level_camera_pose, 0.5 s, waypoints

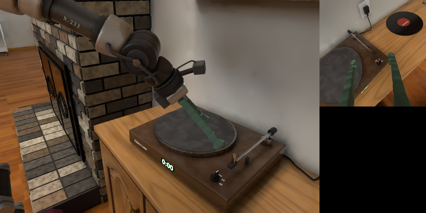R 128 305 473, 64 77 7, 11 0 -99, 96. Camera 511, 0 45 89, 100 0 0
R532576368564577507511500401096

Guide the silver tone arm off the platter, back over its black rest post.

done
